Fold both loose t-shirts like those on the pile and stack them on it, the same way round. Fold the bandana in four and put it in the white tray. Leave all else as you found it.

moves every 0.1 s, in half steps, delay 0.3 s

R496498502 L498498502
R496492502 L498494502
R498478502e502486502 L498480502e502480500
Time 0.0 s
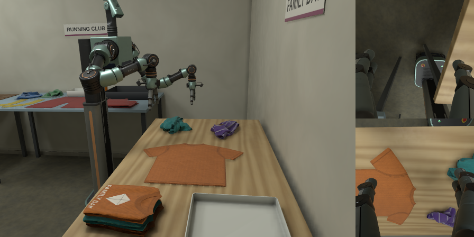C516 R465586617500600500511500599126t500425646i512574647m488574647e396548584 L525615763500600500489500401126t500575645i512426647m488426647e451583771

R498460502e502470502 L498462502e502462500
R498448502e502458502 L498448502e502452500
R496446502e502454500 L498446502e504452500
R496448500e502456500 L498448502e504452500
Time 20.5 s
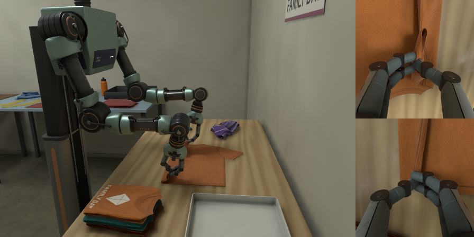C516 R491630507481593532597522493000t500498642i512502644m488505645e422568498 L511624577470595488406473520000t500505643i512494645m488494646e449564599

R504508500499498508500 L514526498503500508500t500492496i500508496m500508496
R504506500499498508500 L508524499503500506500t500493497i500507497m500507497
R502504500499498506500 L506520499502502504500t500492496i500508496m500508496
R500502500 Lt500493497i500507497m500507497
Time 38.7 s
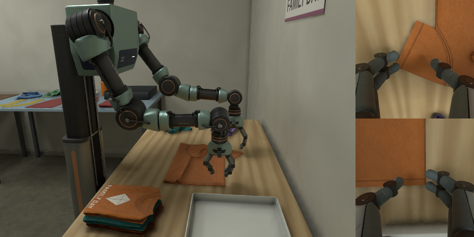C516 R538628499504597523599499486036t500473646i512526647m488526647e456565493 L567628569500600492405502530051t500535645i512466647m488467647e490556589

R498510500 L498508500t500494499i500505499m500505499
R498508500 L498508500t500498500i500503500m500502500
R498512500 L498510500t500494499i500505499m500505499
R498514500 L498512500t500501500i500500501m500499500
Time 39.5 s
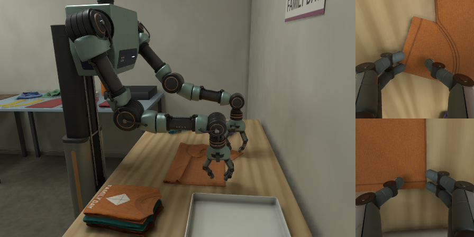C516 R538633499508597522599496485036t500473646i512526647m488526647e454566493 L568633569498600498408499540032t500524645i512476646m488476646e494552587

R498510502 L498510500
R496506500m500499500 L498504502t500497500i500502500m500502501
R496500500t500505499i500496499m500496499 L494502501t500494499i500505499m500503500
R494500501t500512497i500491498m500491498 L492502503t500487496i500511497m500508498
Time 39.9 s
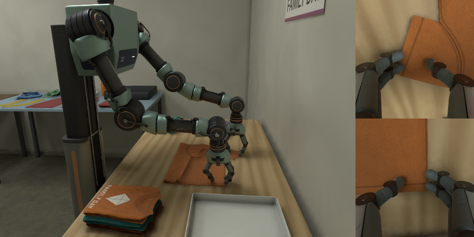C516 R538636499508597522599496485036t500473646i512526647m488526647e455565493 L568637569498600498408499540036t500527646i512474647m488474646e495551587

R494500501500500498500t500520493i500484495m500485495 L490502503t500479492i500517494m500515495
R494500501t500524490i500481494m500481494 L490502503t500478491i500518494m500518495
R492498501t500519492i500484495m500483495 L492498503t500483493i500515496m500515496
R492498501500500498500i500489497m500488497 L492496503t500491497m500510498
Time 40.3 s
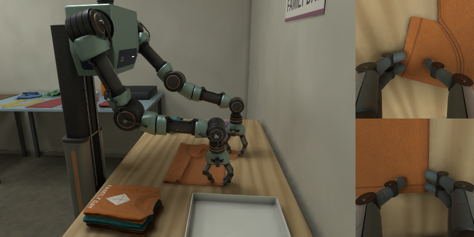C516 R537637499508597522599496485029t500477645i512523646m488523646e455565493 L568637569499600498408500540028t500522645i512478646m488477646e495551587

R492498501t500504500i500494499m500493499 L492498503t500496500i500506500m500505500
R492498501500500498500t500500502i500497501m500496500 L492498503t500497500m500504500
R492498501500500498500t500499503i500500502m500498501 L494496503t500497500i500505499
R494500501500500496500t500501502i500498501m500497500 L492498503t500495499i500506498m500505499
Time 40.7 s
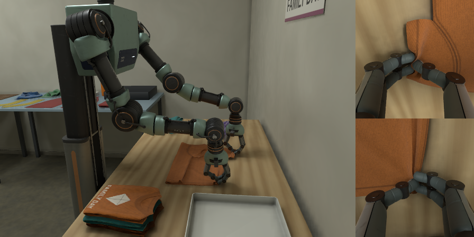C516 R536637499509597523599494485000t500498637i512506641m488507642e453566493 L566638570499600498408500540000t500505639i512492642m488492642e494552588

R494498501498500496500t500501501
R492498501t500503500i500496499m500496499 L494498501t500492497i500509497m500507497
R492500501498500496500t500504499i500496499m500496499 L492498503502500500500t500487494i500512495m500511495
R492500501t500506498i500494498m500494498 Lt500486493i500514494m500512495
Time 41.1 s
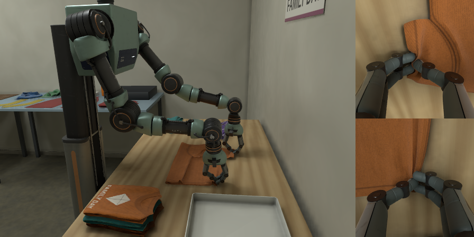C516 R535637500511597523599493485000t500497640i512505643m488505643e451567494 L565638570498600498408499540000t500506641i512492644m488492644e492554588

Rt500512494i500489495m500489495 L494498501t500485492m500513494
R496500502500500498500t500513493i500488495m500487495 Li500515493m500514494
Ri500488495m500488495
R498498500t500512493i500487494m500489495 Lt500485492
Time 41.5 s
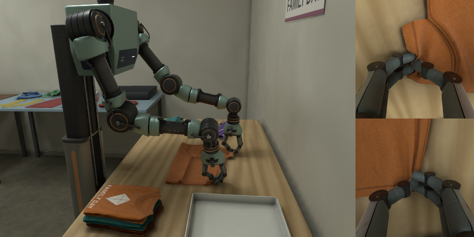C516 R534637500513597522598490485000t500498640i512504643m488504643e448567495 L564638571498600499408499540000t500505641i512493644m488492644e491554588

Rt500513493m500489495
Ri500488494 Li500515493
Rm500488494
Rt500513492i500488494 Lm500515493
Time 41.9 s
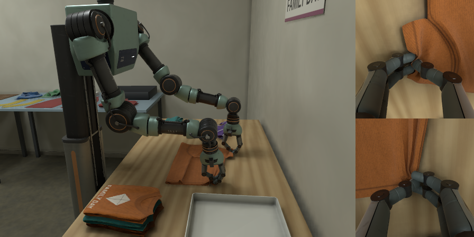C516 R534637500514597522598489485000t500501640i512502643m488501643e447568495 L564638571498600499408499540000t500505641i512493645m488492644e491555588

Lt500484491
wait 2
R498494500502500502500 L496490500
R498488500504500502500 L496484502
R498484500504500502500 L496480502
R496484502504500502500i500488494 L494478501i500516492
R496484502504500504500 L494476499
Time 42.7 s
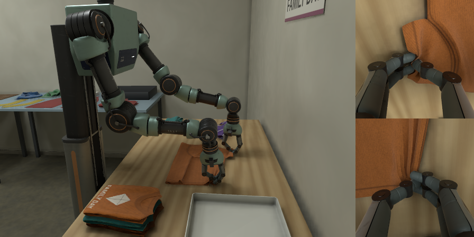C516 R534637500513597522598490485000t500502640i512501643m488501643e447568495 L564637571498600499408499540000t500504642i512493645m488492645e490555588

R496486500504500504500 L494478499
R498484500504502502500 L496478500
R496486500506502503500 L496480500
R496490500504500502500 L498486500
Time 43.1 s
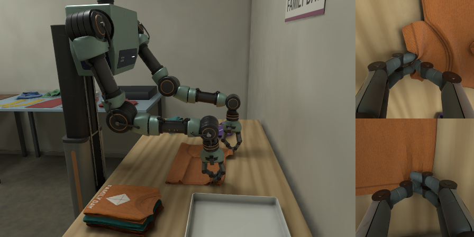C516 R533634500511596525599493484000t500502640i512501644m488501643e448568494 L563633571498600499408499540000t500504642i512493645m488492645e488557588

hold
Rm500488494 L498498502
Rt500511494i500489495m500489495
Rt500505497i500495498m500495498
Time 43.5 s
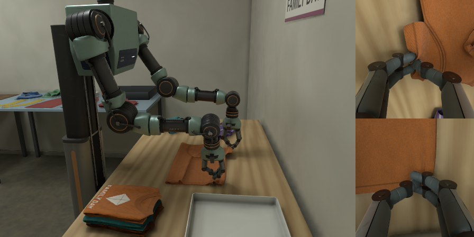C516 R533632500509596528599495484000t500502640i512500644m488501643e448567493 L563630571498600499408499540000t500504642i512493645m488492645e487557588

Rt500499500i500499500m500499500
Rt500494503i500504502m500504502
R498498502t500493503i500504502m500504502
Rm500504502
Rt500494502i500504501 L500496502
hold
Rt500494502m500504501
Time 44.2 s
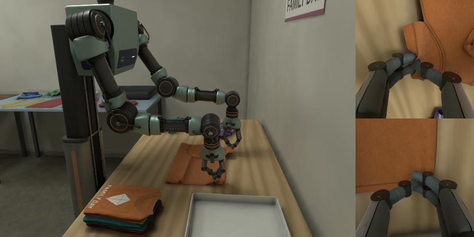C516 R533632500509596528599495484000t500499641i512502645m488502645e449567493 L563630571498600499408499540000t500504642i512493645m488492645e487557588

hold
Rt500494502
Ri500504502
Rt500494502
Rt500494502i500505502m500505502
R500498500t500495502i500504501m500504502
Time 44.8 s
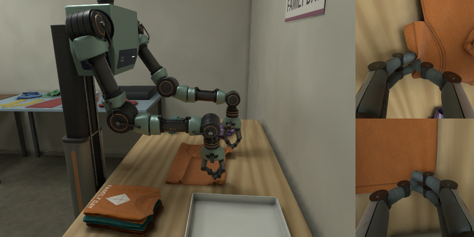C516 R533632500509596528599495484000t500498641i512503645m488503645e449567493 L563630571498600499408499540000t500504642i512493645m488492645e487557588

R502498500t500494501i500506500m500506501
R504498500t500491502i500508500m500508501
R504498500t500493502i500506500m500506500
R504498502t500493501i500507500m500507500
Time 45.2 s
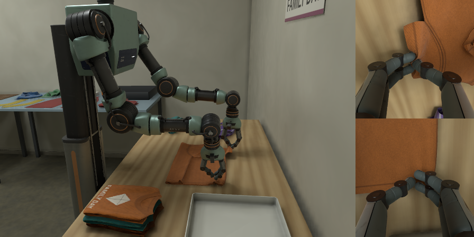C516 R533632500509596528599495484000t500492643i512508647m488508647e449567493 L563630571498600499408499540000t500504642i512493645m488492645e487557588

R502498502
R502498500t500495501i500506500m500506500
R502498500500498500500i500504500
R502500500t500495501i500505500m500505500
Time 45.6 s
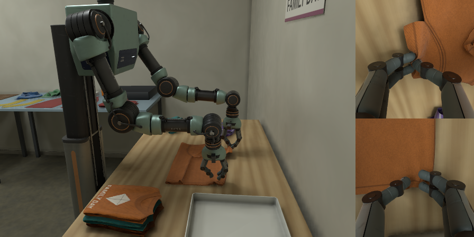C516 R534632500509596528599495484015t500483645i512515647m488515647e450567493 L563630571498600499408499540000t500504642i512493645m488492645e487557588

Rt500497500i500502499m500502499
R500500500t500495500i500505500m500505500
R502498500t500498500i500502500m500502500
Rt500494500i500506500m500506500
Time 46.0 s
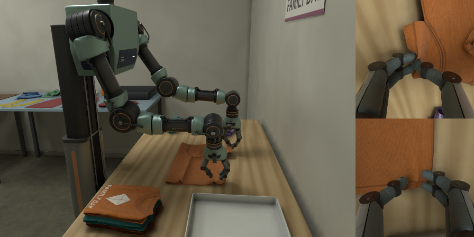C516 R535632500509596528599495485025t500479646i512520647m488521647e451567493 L563630571498600499408499540000t500504642i512493645m488492645e487557588

R500500500t500497500i500503500m500503500
Rt500493500i500507500m500507500
R500500502t500498500i500503500m500503500
R500500502t500494500i500507500m500507500
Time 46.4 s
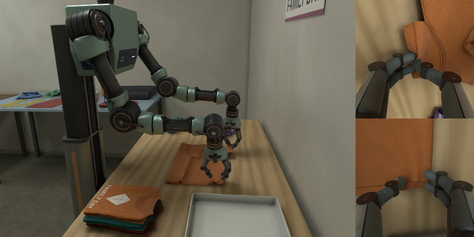C516 R536632500509596528599495485033t500474646i512524647m488524647e451567492 L563630571498600499408499540000t500504642i512493645m488492645e487557588

hold
R498502500
R498504500
R498508500
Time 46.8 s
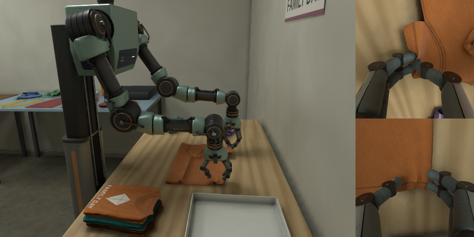C516 R536633501509596528599495485042t500470646i512529647m488529647e452567492 L563630571498600499408499540000t500504642i512493645m488492645e487557588

R498512500
R498514500
R498514500
R500510500
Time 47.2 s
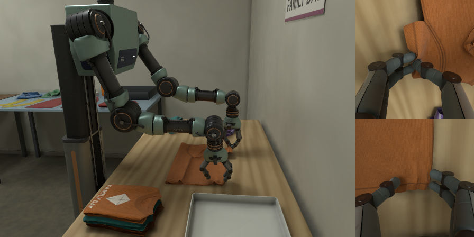C516 R536634501509596528599495485049t500466646i512533647m488533647e452566492 L563630571498600499408499540000t500504642i512493645m488492645e487557588

R498506500t500502500i500498500m500498500
R496500500t500504499i500497499m500497499
R492500501t500510498i500493499m500493499
R492500501t500518495i500487497m500486497
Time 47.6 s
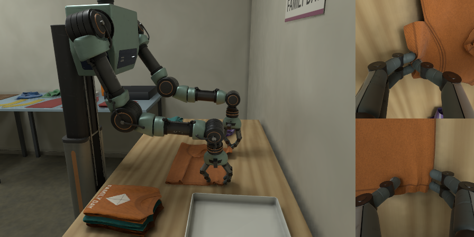C516 R536637501509596528599495485049t500466646i512533647m488533647e452566492 L563630571498600499408499540000t500504642i512493645m488492645e487557588

R492500501t500524492i500481495m500481495
R492500501t500521492i500482495m500482495
R492498501t500510497i500490498m500489498
R494498501500500498500t500499503i500499502m500498502
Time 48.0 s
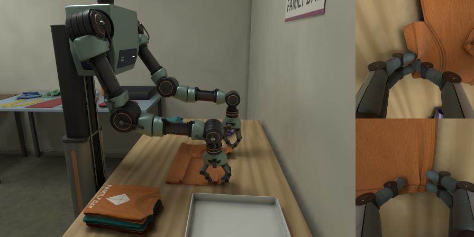C516 R535637501509596528599495485035t500475644i512527646m488527646e452567492 L563630571498600499408499540000t500504642i512493645m488492645e487557588

R494498501t500493505i500504503m500503503
R492498501498500498500t500492505i500505503m500505503
R492498501t500492504i500504502m500505502
R492498501500500498500t500492503i500504502m500505502
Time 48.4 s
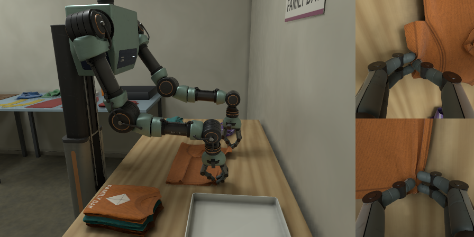C516 R534637501509596528599495485004t500491640i512513643m488512643e450567492 L563629571498600499408499540000t500504642i512493645m488492645e487557588

R494498501t500496503i500501502m500502502
R492500501500500498500t500501500i500500501m500499500
R492500501t500507498i500496499m500496499
R492500501498500496500t500511496i500492497m500491497
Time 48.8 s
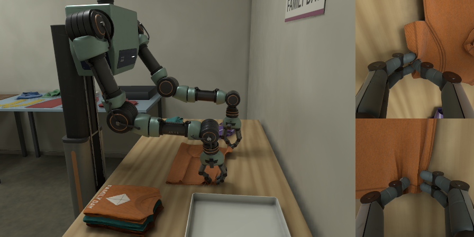C516 R533637501510596527599494485016t500483644i512517645m488516645e448567493 L563629571498600499408499540000t500504642i512493645m488492645e487557588

R492500501t500512496i500491497m500490497
R492498501i500493498
R492498501500500498500t500504499m500496499
R494498501t500503500i500497500m500496500
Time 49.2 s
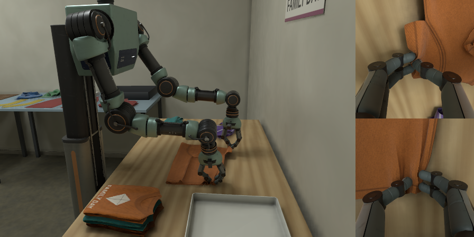C516 R532637501513596527598491485007t500489643i512513645m488512645e446568494 L563630571498600499408499540000t500504642i512493645m488492645e487557588

R494498501t500503499
Rt500504499i500497499m500495499
Ri500496499
Rm500495498
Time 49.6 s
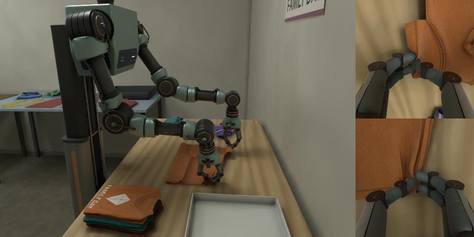C516 R531637501514595527598490485000t500493642i512509644m488510645e444568494 L563629571498600499408499540000t500504642i512493645m488492645e487557588

Rt500505498m500494498
R496500502
R492500501i500496499
R488500501
R490500501
Rt500508497i500494498m500492497
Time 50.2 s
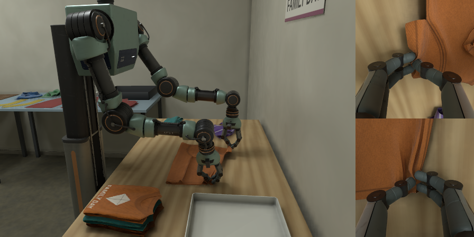C516 R530637501514595527598490485000t500493643i512508644m488509645e444568494 L563630571498600499408499540000t500504642i512493645m488492645e487557588

Rt500511495i500493497m500490496
Rt500513494i500491496m500488495
Rt500515492i500489495m500486494
Rt500517490i500487494m500484493
Rt500518489i500486493m500483492
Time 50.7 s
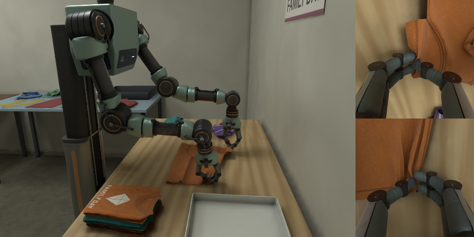C516 R529637502514595527598490485000t500494643i512507645m488509645e442569495 L563630571498600499408499540000t500504642i512493645m488492645e487557588

hold
hold
Rt500518490
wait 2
R500492500502500500500 L496490502498498498500
R500484500504500500500 L494484501496496496500
R500478500504502498500t500516491i500488494m500485493 L490480503495494493500
R500478500504502498500t500510495i500493497m500490496 L484476502495492493500
R498480500506502499500t500505498i500496499m500493498 L479474504495492493500
R498482498506502499500 L480474502495492493500
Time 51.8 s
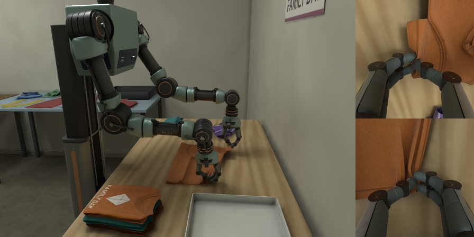C516 R529637502513595528598491485000t500495643i512506644m488508645e442569494 L563628571499600498408500539000t500504642i512493645m488492645e485558588

R498484498506502499500 L475474503493492493500
R498486500504502498500t500507497i500495498 L472474503493492491500
R496490502504502496500 L465476506493490491500
R494490501503504492500m500492497 L461476506491490491500
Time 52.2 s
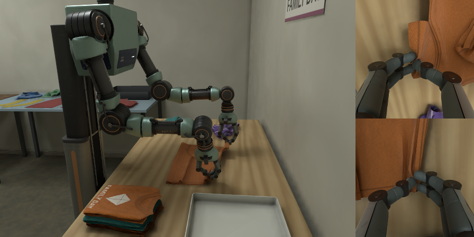C516 R529632502515594531598490483000t500494643i512507645m488508646e442569493 L560623572505600494406507533000t500504642i512493645m488492645e478562590

R492490501503504490500 L457478507491490491500
R490490501503504488500 L453482507493490491500
R488494501503504488500 L451488507493488491500
R488494501503504488500 L447492506491488489500
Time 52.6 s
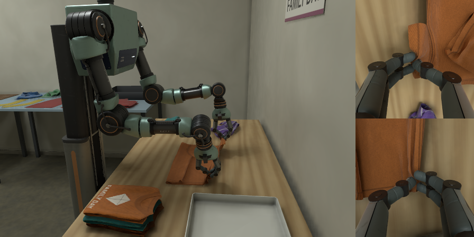C516 R529630501518592534597488481000t500494644i512507645m488508646e439570492 L553618573512599489405515526000t500504642i512493645m488492645e468567592

R486494500503504488500 L445496506491490489500
R486494500501506488500 L445500508491490491500
R486496502501506490500 L447504508491490491500
R486498502503504490500 L445510508491488489500
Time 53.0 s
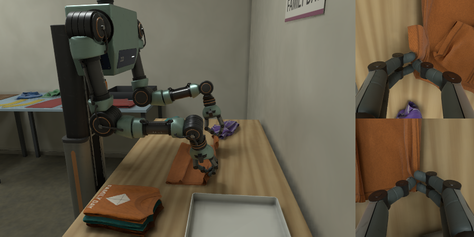C516 R527629502526590535596481477000t500494644i512507645m488508646e433570493 L544616574520597484404523517000t500504642i512493645m488492645e454570594

R488498503503504490500 L447514508491488489500
R488498501501504490500 L451518505491490491500
R488500503501504492500 L455522505491490491500
R488502503501504492500 L461524506493490489500
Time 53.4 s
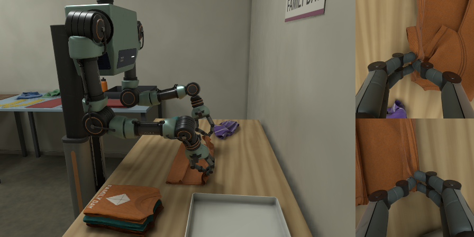C516 R524628502534587536593474474000t500494644i512507645m488508646e426570493 L532617575529594480405531508000t500504642i512493645m488492645e437570597

R488504501501504490500 L463526506493490491500
R486506500501504490500 L467526505493490491500
R486506500499504492500 L474528503493492491500
R486506502499504492500 L475528503493492491500
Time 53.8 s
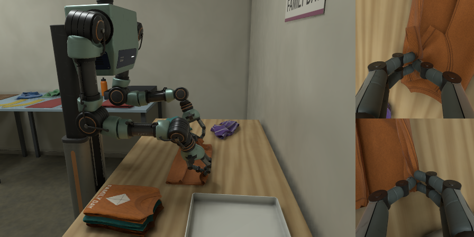C516 R522628503541584535590469471000t500494644i512507645m488508646e421570494 L524621576537590477407537499000t500504642i512493645m488492645e423568600

R488508503501504492500 L482526502493492493500
R486510502501504492500 L484524502495492493500
R486512500501504490500 L490522501495494493500
R488510501501504492500 L492518501496494496500
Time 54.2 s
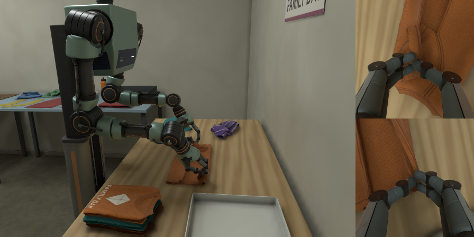C516 R520630503547582534587463468000t500494644i512507645m488508646e415569495 L518627577544586475410543491000t500504642i512493645m488492645e415565602

R492506501 L494510501
R496502502500502498500 L496502500498500498500
L500500500
L500500500500500500500
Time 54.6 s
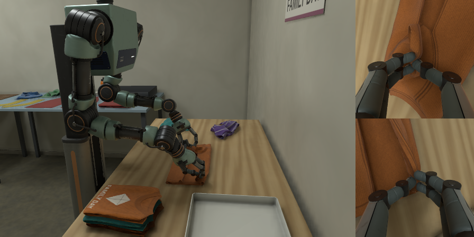C516 R518632503552578533584458465000t500494644i512507645m488508646e411568496 L516632577548584474412546485000t500504642i512493645m488492645e411564603

R500498500
hold
hold
hold
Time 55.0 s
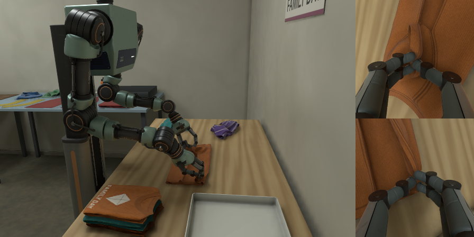C516 R517633503553578533583458465000t500494644i512507645m488508646e410568496 L516632577549583474413547485000t500504642i512493645m488492645e411564603

L500498500
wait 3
R500498500500496504500t500506497m500493497 L500498500499502506500t500489494i500512495m500511495
R500498500501494510500t500501500i500499500m500498499 L500498500500504514500t500491496i500510496m500509496
R498498500501494512500t500495501i500504501m500503500 L500498500500504516500t500495498i500507497m500506498
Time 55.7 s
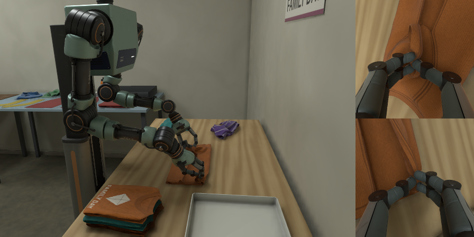C516 R517632503553578533583458465000t500494644i512507645m488508646e410568496 L516632577549583474413546485000t500504642i512493645m488492645e411564603

R496498500501494512500t500491502i500507502m500505501 L498498500500504516500t500504502i500498500m500499501
R496496502501494512500t500490502i500508502m500507501 L496498502500504518500t500511503i500493501m500494501
R494496501501494512500t500493501i500505501m500505501 L494498501500504518500t500512503i500492501m500493501
R492498501501494512500t500495500i500505500m500505500 L494498501500504516500t500512502i500491501m500491501
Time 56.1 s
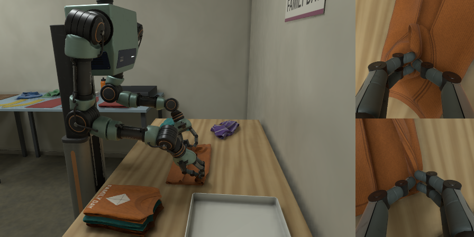C516 R517632503547581535587463468000t500492644i512508646m488509646e412569495 L516632577541587473409538487000t500505642i512493645m488492645e414565604

R492498499500492514500 L492496501500506518500t500506501i500495501m500494501
R492498501500490518500t500497500i500504500m500503500 L492496501502508520500t500504500i500496500m500495500
R492498501500490522500t500497500i500504500m500504500 L490496503503510525500t500503500i500496500m500496500
R490498503499490526500t500497500 L486496502503512525500
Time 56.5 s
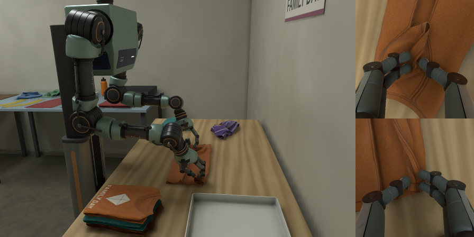C516 R516632503538585537591471471015t500483645i512515647m488516647e416570494 L515632578529592472404527489015t500517645i512485646m488485646e419567605

R488498503499488526500t500496500i500504500m500504500 L482496502503512525500t500503500i500496500m500497500
R483498504499488526500 L477498504503512525500
R482498502499488524500t500497500i500503500m500503500 L477498504505512525500t500503500i500497500m500497500
R482500502501488526500 L477498504505512527500
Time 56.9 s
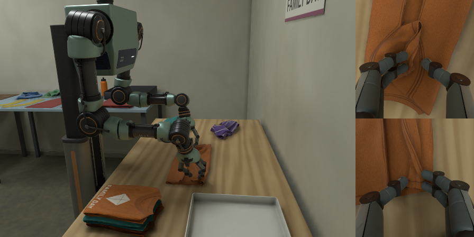C516 R514632504521590539597487479023t500480645i512519647m488519647e422570493 L512632578511595472401511497023t500521645i512481646m488480646e426569606

R482500502501488524500 L478496502503512525500
R482498502500492518500 L475496503502508518500
R479498504499496510500 L475498505501504510500
R477498504499498506500 L471498505501502506500
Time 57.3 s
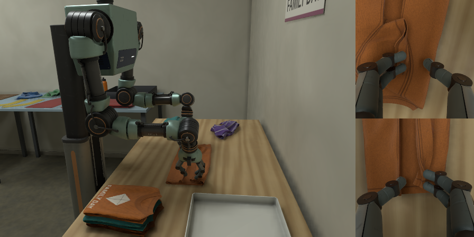C516 R510632504501592540599505487029t500476645i512522647m488522647e430570492 L507631579491596475400492506029t500523645i512478646m488478646e433570605

R475498503502498504500 L469496505502502504500
R477498504502498504500 L469496505502500504500
R480500502502498504500 L471498507502500504500
R481500504502498504500 L475498507501502506500
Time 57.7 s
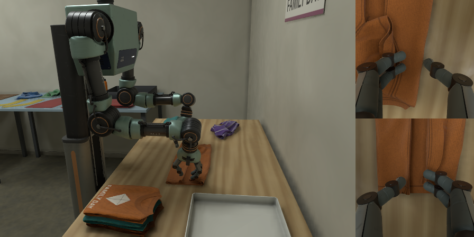C516 R506632505493591540599512490029t500476645i512522647m488523647e432570493 L502631580483596477402485509030t500524645i512477646m488477646e434570605

R482500502501498506500 L477498506
R486498502499498506500 L479498506499502506500
R488498501500498504500t500498500i500502500m500502500 L481496506t500502500i500498500m500499500
R490494501500500500500 L487492505502500500500
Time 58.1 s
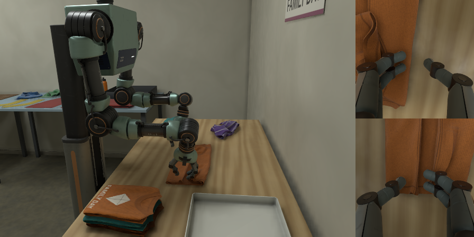C516 R502632506489591541598515492029t500476645i512522647m488523647e430570493 L496631581479595478402481509030t500524645i512477646m488477646e430570606

R490488499500502496500t500497500i500503500m500503500 L489488505502498496500t500503500i500497500m500497500
R490478497499502494500 L489480505501498494500
R488472497499502494500t500498500i500502500m500502500 L489474507499498494500t500502500i500498500m500497500
R492464497499502494500i500502500 L491468507499498494500
